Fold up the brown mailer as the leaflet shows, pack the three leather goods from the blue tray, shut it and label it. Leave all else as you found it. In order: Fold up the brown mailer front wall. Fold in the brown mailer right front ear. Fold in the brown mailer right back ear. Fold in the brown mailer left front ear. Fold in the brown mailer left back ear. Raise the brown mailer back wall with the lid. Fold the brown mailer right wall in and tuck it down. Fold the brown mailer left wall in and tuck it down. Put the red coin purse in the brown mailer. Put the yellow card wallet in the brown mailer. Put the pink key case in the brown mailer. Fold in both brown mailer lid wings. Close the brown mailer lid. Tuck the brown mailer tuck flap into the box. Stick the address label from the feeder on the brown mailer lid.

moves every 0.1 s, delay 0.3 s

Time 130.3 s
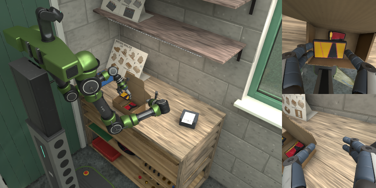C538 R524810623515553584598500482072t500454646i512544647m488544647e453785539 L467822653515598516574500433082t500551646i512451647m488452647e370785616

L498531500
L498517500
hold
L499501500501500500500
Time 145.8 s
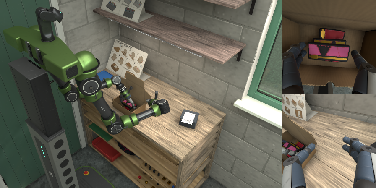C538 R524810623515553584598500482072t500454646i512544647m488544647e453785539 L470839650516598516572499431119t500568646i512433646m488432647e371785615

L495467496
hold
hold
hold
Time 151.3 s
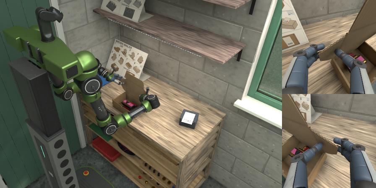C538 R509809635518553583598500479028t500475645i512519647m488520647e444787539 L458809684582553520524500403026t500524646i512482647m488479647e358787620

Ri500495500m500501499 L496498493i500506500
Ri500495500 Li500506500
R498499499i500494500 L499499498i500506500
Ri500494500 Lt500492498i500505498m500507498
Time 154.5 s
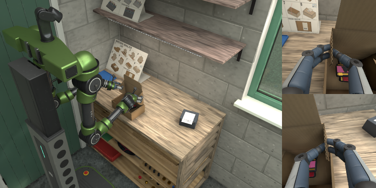C538 R495810632560553560571500429000t500487643i512501645m488502643e420789520 L457810669561553560570500429000t500512643i512497646m488497642e340789599

hold
R493503499500502499500t500516492i500481490m500497498 L500503493500497501500t500483492i500519491m500504499
R487506495501506498500t500515493i500482491m500498499 L498506486502492499500t500485492i500518491m500502499
R482510492503507497500t500514493i500483491m500499499 L494510480504490498500t500486493i500517492
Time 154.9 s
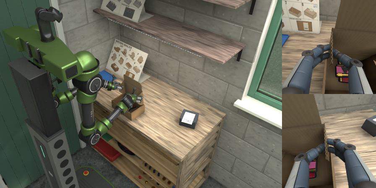C538 R495810632561552559570500428000t500487643i512501645m488503643e419789519 L457810669560552560571500429000t500512643i512497646m488497642e340789599

R481513489504505495500t500512494 L491514479505493496500t500487494i500517492m500502499
R482516488504501494500t500511495m500499499 L489517481506499496500t500488494m500502499
R484519487504496494500i500481490 L488520484506504495500m500501499
R486522487505493494500i500480490m500499500 L488523486506507495500t500489495i500519491
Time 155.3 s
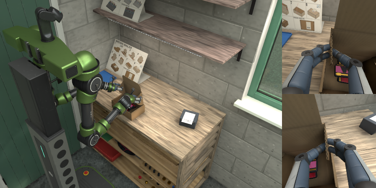C538 R492811631566550557565500424000t500488643i512502645m488504643e418788515 L456811666556550566576500435000t500511643i512496646m488496643e336789597

R489524487506493493500t500510495i500481490 L488525489507507494500
R492525488506494493500i500480490m500500501 L489526492507506495500m500500501
R494526490506494493500t500509496m500495497 L490527494507505495500
R496521493504495495500 L493521497505504496500i500521490
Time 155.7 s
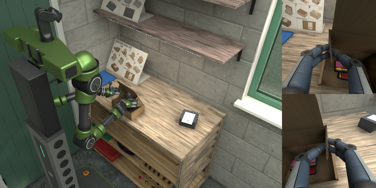C538 R488815627569542559565500424000t500488643i512503645m488504643e413786508 L452815661559542570577500436000t500511643i512495646m488496643e329788594

R498513497502497497500 L497514499503503498500t500491495m500505497
Lt500490495i500522489m500506496
L501504499
hold
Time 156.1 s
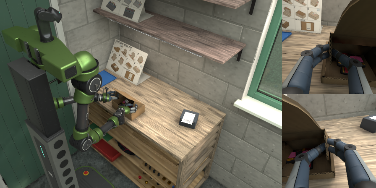C538 R485823622568530567570500429000t500487643i512502645m488503643e410785506 L448823659566530569572499431000t500511643i512495646m488495644e325787591

Li500519490m500503498
Lt500495498i500509496m500501499
Lt500501500i500500501m500499500
Lt500502500i500499500m500498500
Lt500503500i500498500m500497500
Lt500504500i500497499m500496500
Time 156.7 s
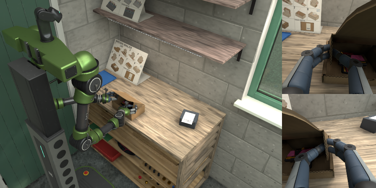C538 R485824622568529568571500429000t500487643i512501645m488503643e409785506 L447824659567528569572500430000t500512644i512496646m488497643e325787591

Lt500510501i500487500m500489502
Lt500518501i500474499m500477503
Lt500525501i500469498m500465502
Lt500529501i500468499m500463501
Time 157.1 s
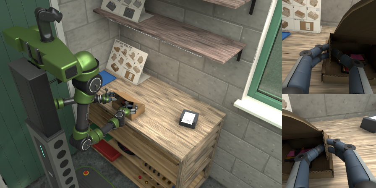C538 R485824622568529568571500429000t500486643i512500645m488503643e409785506 L447825658567529568571500430005t500515644i512492647m488493643e325787591

Rt500512495m500497499 Lt500530500i500471500m500468500
Lt500528500i500473501m500473500
Lt500521500i500480501m500479500
Li500486500
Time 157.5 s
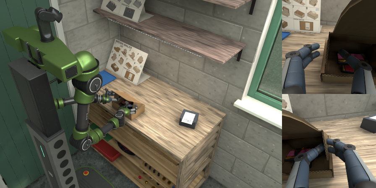C538 R485824622567529568571500430000t500486643i512500644m488502642e409785506 L448825658567529568571500430059t500539645i512463646m488463646e325787591

Lm500494500
hold
hold
L495499494498502502500i500499500
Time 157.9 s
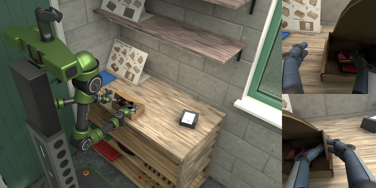C538 R485824622567529568571500430000t500486643i512500644m488502643e409785506 L448825658567529568571500430113t500566646i512437647m488436646e325787591

L486497485496505505500
L478494483493508508500
L472492488491509510500
L469489502489507512500
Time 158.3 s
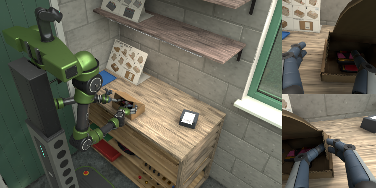C538 R485824622567529568571500430000t500486643i512500644m488502643e409785506 L447825657568531567570500429120t500569646i512432647m488432646e325787591

L467486517487505514500
L468483528486501516500
L471482532486498516500
L477482531486495516500
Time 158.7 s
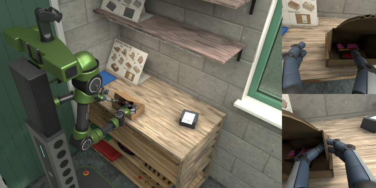C538 R485824622567529568571500430000t500486643i512500645m488502643e410785506 L438822654569546556563500422120t500569646i512432647m488432646e321785585

L483481528486492516500
L491480525486492517500
L498479522486493517500
L508478519485495516500
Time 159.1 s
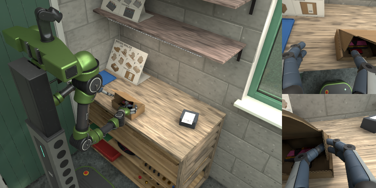C538 R485824622567529568571500430000t500486643i512500644m488502643e410785506 L428817664558566548565499424120t500569646i512432647m488432646e329786584

L518476515485497516500
L528477508485498516500
L535480501485499516500
L540486491486500515500
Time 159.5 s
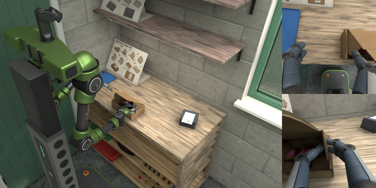C538 R485824622567529568571500430000t500486643i512500644m488502643e410785506 L428810672539583539570500429120t500569646i512432647m488432646e340789596

L545491481487501514500
L548497471489501513500
L551501465490501513500
L552503463490501513500
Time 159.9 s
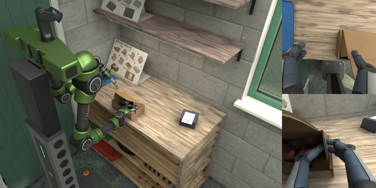C538 R485824622567529568571500430000t500486643i512500644m488502643e409785506 L439804671522595524571501430120t500569646i512432647m488432646e357788614

L552504462490501512500
L545507465491501510500
L534510468493501508500
L520514474496500505500
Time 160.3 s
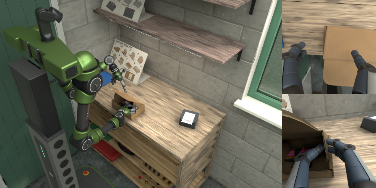C538 R485824622567529568571500430000t500486643i512500644m488502643e409785506 L457805659506599511570504429120t500569646i512432647m488432646e373784622

L508517479498500502500
L501516486
L498510492
hold
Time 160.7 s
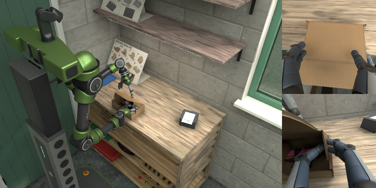C538 R485824622567529568571500430000t500486643i512500644m488502643e409785505 L468809648496600504569505428120t500569646i512432647m488432646e384779623

hold
hold
Rt500511495i500484491m500498499
Rt500505498i500492496m500499499
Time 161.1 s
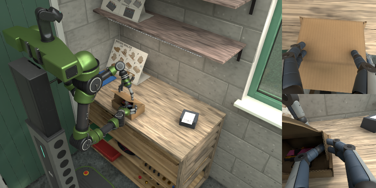C538 R485825622567529568571500430000t500486643i512500644m488502643e409785505 L468812646497600503569504428119t500569646i512432647m488432646e383780621

Rt500499500i500500501m500501500 Lt500501499
Rt500499500i500502500m500502500
Rt500497500i500503500m500503500
Rt500497500i500504499m500504500
Rt500490501i500515501m500513502
Ri500521501m500515503 Lt500501500
Rt500494501i500517502m500514503
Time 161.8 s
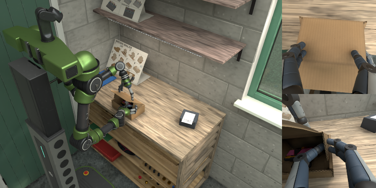C538 R485825622567529568571500430003t500483644i512503645m488504643e409785506 L468812646497600503569505428120t500569645i512432647m488432646e383780621

Rt500500501m500509502
Rt500501501m500505501
R493499494499498501500m500503501
R484498487496495504500
